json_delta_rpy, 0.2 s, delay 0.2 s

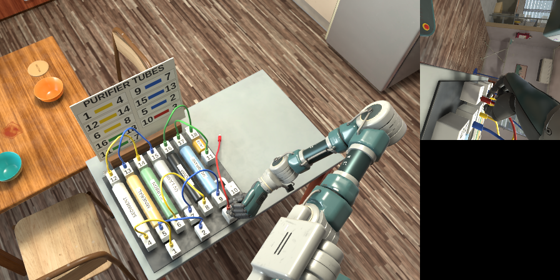R 298 -227 878, 78 31 -55, -37 93 0, 7, tips 12 30 124, 16 62 125, 6 44 73, -10 42 63, -22 40 57. Base. Camera 132 190 2092, 25 -43 -87, -87 -49 -1

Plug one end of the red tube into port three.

{"arm": {"position": {"x": 0.4, "y": 1.4, "z": 1.7}, "grip": 0.13, "thumb": {"thumb_x": -1.6, "thumb_y": 1.3, "thumb_z": -0.6}, "index": {"index_x": 0.6, "index_y": -1.0, "index_z": -0.1}}}
